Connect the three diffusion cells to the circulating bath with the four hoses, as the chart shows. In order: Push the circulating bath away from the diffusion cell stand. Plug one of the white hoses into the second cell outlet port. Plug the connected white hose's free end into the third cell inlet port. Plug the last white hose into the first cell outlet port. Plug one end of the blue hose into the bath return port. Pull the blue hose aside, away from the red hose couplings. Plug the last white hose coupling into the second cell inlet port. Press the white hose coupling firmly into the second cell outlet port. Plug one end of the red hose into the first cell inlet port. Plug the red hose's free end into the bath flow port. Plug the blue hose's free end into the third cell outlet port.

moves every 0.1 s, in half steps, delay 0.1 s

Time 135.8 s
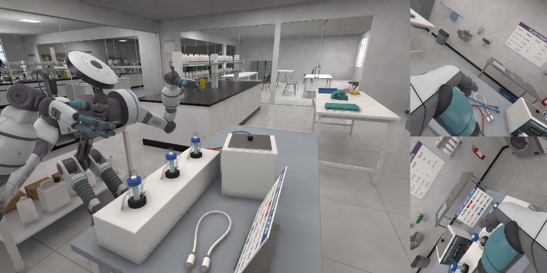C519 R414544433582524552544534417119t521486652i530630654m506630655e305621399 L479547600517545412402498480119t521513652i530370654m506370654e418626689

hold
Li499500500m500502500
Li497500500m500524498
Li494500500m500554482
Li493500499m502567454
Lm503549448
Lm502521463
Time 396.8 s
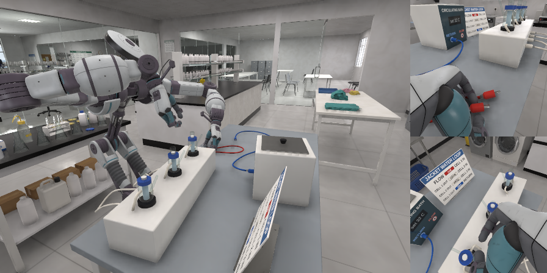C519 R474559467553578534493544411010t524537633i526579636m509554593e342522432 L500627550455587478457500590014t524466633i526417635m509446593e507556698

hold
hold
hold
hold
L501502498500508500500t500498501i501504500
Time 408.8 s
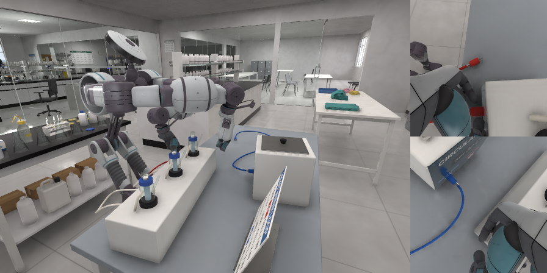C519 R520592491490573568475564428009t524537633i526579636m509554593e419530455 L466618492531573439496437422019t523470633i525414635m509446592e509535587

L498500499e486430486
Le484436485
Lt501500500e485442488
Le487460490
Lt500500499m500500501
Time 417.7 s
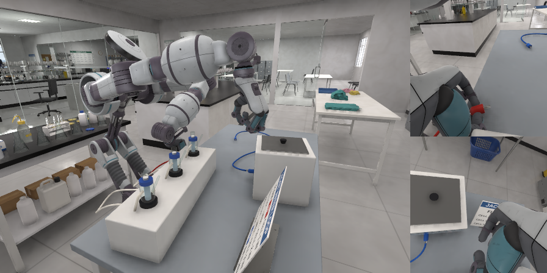C519 R531554426471588536556547431009t524537633i526579636m509554593e427514464 L475622521543590504510499401005t524461632i527427635m509444579e500523574

L505466504493528508500
L507470505490534509500
L509470504490536509500t501493498i501506498
L511470504493536508500t501495498i501505498m500500499
L511470504493538506500t501494498i501506498
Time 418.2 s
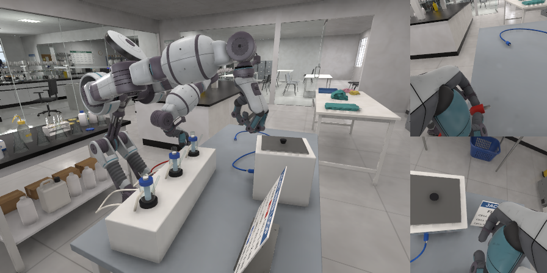C519 R531554426471588536556547431009t524537633i526579636m509554593e427514464 L477615521535593487484492402004t524460633i527427635m509444579e503516582

L512472503493538506500
L512472503494538504500e513466544
L514472503494536504500e512468546
L516472504493536502500e513466550
L516474502494538500500t501493498i501507497
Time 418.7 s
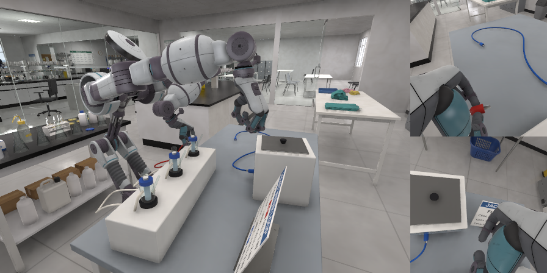C519 R531554426471588536556547431009t524537633i526579636m509554593e427514464 L479607521524593472453486413004t525460633i527427635m509444578e507508593

L516472502496538499500t501495498i501506497
L516474502496538499500i501505498
L517474500496538499500
L519476501497538497500
L519474501496538494500t500494498i501506497
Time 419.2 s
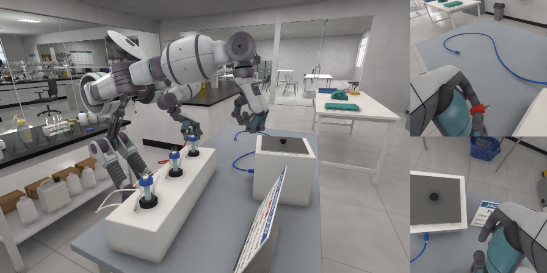C519 R531554426471588536556547431009t524537633i526579636m509554593e427514464 L484600521512591461423484438004t525460633i527427635m509444578e510500609

L516474502497536492500t500495498i501505497e504472551
L516474502497536492500t500494498i501506497
L515476500497534490500t501492497i501507497
L513482501499530491500i501508496
L511484500498522493500i501507497
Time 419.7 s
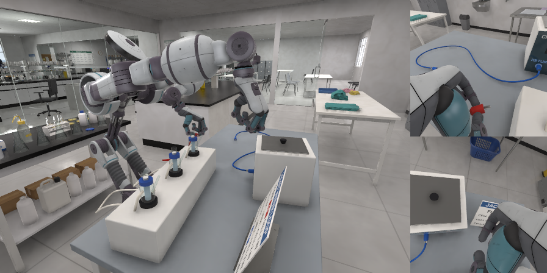C519 R530553426471588536556547431009t524537633i526579636m509554593e427514464 L487594521506590457407489465004t524460633i527427635m509444578e511495621

L508488501498514495500t501495498i501505498
L504494500499508497500
hold
hold
hold
B500499501
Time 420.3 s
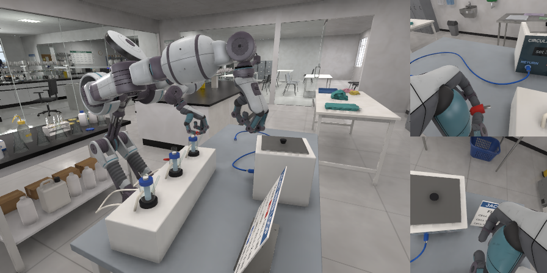C519 R531554426471588536556547431009t524537633i526579636m509554593e427514464 L488592521505590456404491472004t525460633i527427635m509444578e511494625

B502497503
B504493506
B506488509
B508484512
B510480516
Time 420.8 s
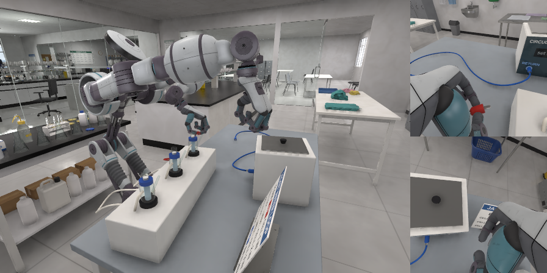C519 R535553425470588536557547433009t524537633i526579636m509554593e430514461 L490592519506590456405491469004t525460633i527427635m509444578e511494623

B512477519
B513474521
B515472523
B516469525
B518466528
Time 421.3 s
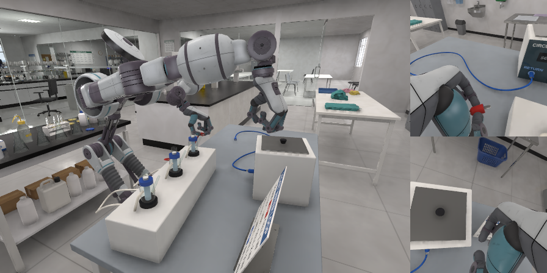C519 R548553424467588533562547437009t524537633i526579636m509554593e441514451 L496592514509590457408491462004t525460633i527427635m509444578e508494620

B519464529
B520463530
B520462531
B521461532
B521460533
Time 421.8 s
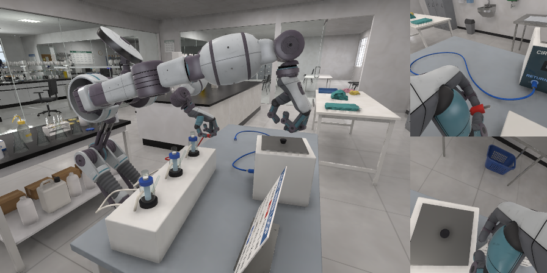C519 R564554424464588530568547444009t524537633i526579636m509554593e453514442 L504592509514590458412491453004t525460633i527427635m509444578e506494615

B521461532
B521461532
B520462531
B519463530
B518465529
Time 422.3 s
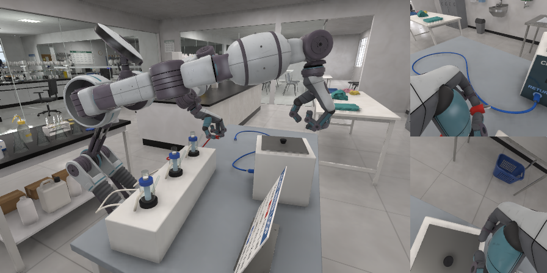C519 R584554426461588525574547452009t524537633i526579636m509554593e472514431 L514592503518590460418491443004t525460633i527427635m509444578e503494609

B518467527
B516470525
B515473522
B513475520
B511478518
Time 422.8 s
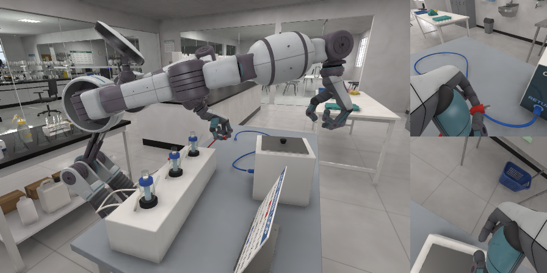C519 R600554430458588521579547460009t524537633i526579636m509554593e490514423 L523592499522590462424491435004t525460633i527427635m509444578e502494604

B509482515
B507486511
B505490508
L499500502 B503494505
hold
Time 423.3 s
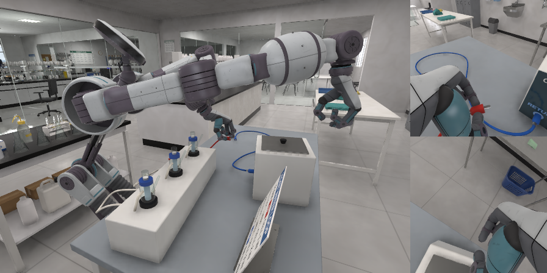C519 R606554431458588520580547463009t524537633i526579636m509554593e496514420 L526592498524590463427491432004t525460633i527427635m509444578e501494602

hold
R500502500
R503522497 L498500493500502500500
R509548493 L496500483500504500500
R515568489 L495502474501506498500
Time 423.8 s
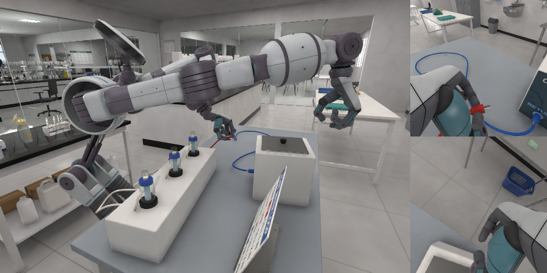C519 R607558431458589520580547463009t524537633i526579636m509554593e497516420 L526592497523590462426491433004t525460633i527427635m509444578e502494600

R518576488500502500500 L497502471501506498500
R518576488500502500500 L496500473501506498500
R515576489 L493500474500506500500
R512576492 L494500478500506500500
R509578493 L495500481
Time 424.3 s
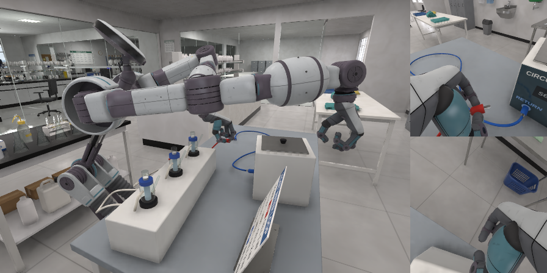C519 R611578428457588520580547462009t524537633i526579636m509554593e499526422 L524593490522590462422492437004t525460633i527427635m509444578e503495595

R506578496 L498500484501504498500
R503578499500502500500 L497500486
R497578501
R497578501
R498578499
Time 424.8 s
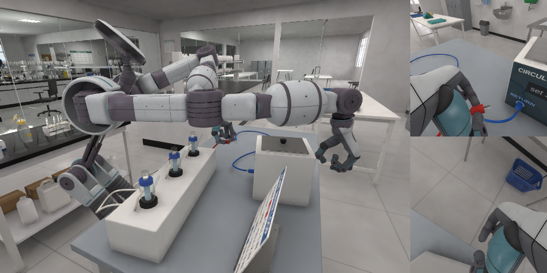C519 R611598428457588520579547462009t524537633i526579636m509554593e499537420 L524592487522590462421493439004t525460633i527427635m509444578e504495592

R498578499
R497572501
R497564501
R496546500
R493532502
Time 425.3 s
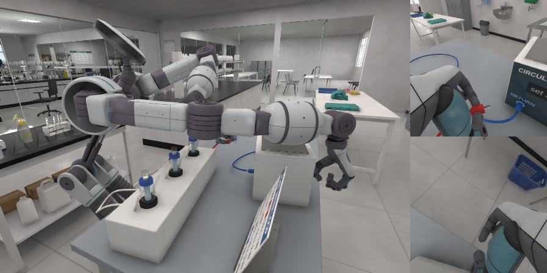C519 R611615428457588520579547462009t524537633i526579636m509554593e499544419 L524592487522590462421493439004t525460633i527427635m509444578e504495592

R490518503
R485510505
R479504505
R474500505
R471498508
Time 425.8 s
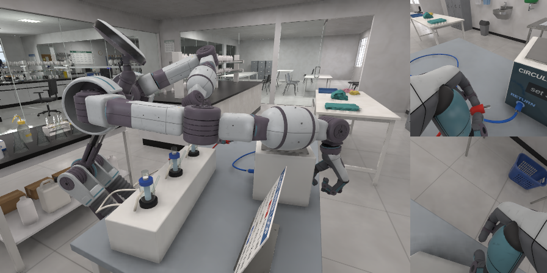C519 R607618429458588520580547462006t525540632i526579636m509554593e496546413 L524592487522590462421493439004t525460633i527427635m509444578e504495592

R463502511t499494502
R456506513t498489504
R451510515t497483506
R448512518t495477508
R445512519t494472510
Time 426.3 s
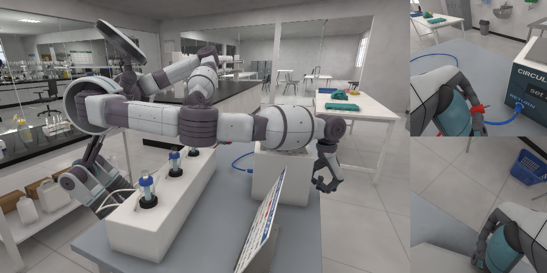C519 R602617430455587522578550462000t528556625i526579636m509554593e493544406 L525593487522590462421493439004t525460633i527427635m509444578e504495592

R443514518t493465512
R445512519t492461511
R448510518t492458512
R455506517t494466510e468494451
R474502511t495462509e480492469 Le499494497
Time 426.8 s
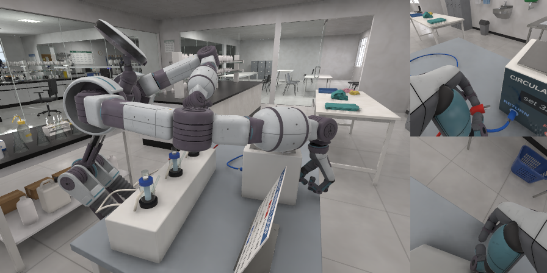C519 R595619431454586522577551462000t526546631i526579636m509554593e489544399 L525593487522590462421493439004t525460633i527427635m509444578e504495592

R493498508t496473505
R502496507t496476504
R502494505t497481501
R500494504t498484500
Rt500488499
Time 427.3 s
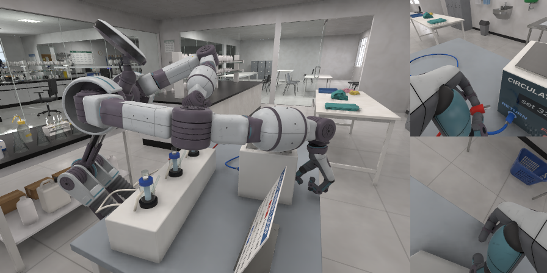C519 R596619431456587521579549462015t523531636i526579636m509554593e489544400 L524593487522590462421493439004t525460633i527427635m509444578e504494592

Rt501492498
R494498504t501494498
hold
Rt501495500
Rt501495500
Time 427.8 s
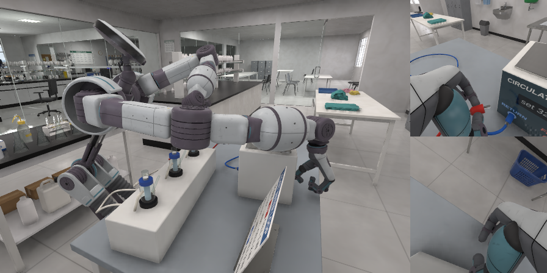C519 R596619431457588521579548462015t524531632i526579636m509554593e489544399 L524593487522590462421493439004t525460633i527427635m509444578e504494592

L497498501
hold
Rt501494501
Rt500495500
hold
Rt500495500
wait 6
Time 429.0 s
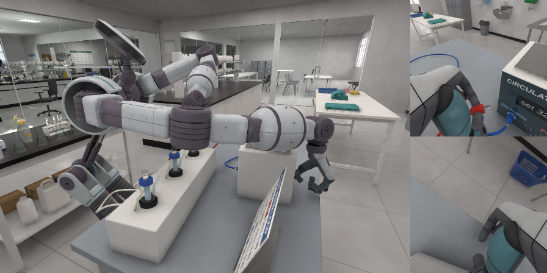C519 R596619432457588520579548462017t524529632i526579636m509554593e489544399 L524592487522590462421493439004t525460633i527427635m509444578e504494592

Rt499496501
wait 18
Rt500496501
hold
hold
hold
hold
hold
hold
hold
Rt501497500
hold
hold
hold
hold
Rt500497500
hold
hold
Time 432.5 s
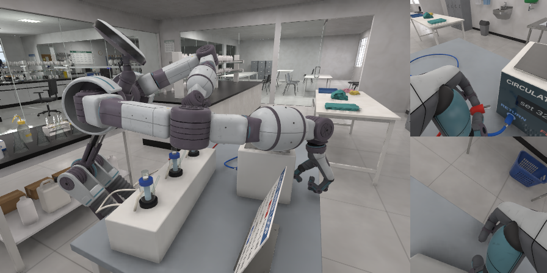C519 R596619432457588520579547462019t524527632i526579636m509554593e489544398 L524592487522590462421493439004t525460633i527427635m509444578e504494592

hold
hold
Rt499498501
hold
hold
hold
Lt501496499i501506497
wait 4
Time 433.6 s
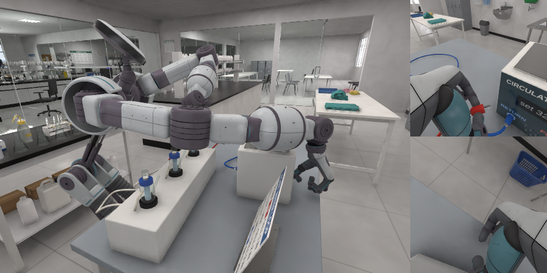C519 R596619432457588520579547462020t524527632i526579636m509554593e489544399 L524592487522590462421493439005t525461633i527428635m509444578e504494592

hold
R507500498
R512500496
R512500496t500504501
R508500497t500509500
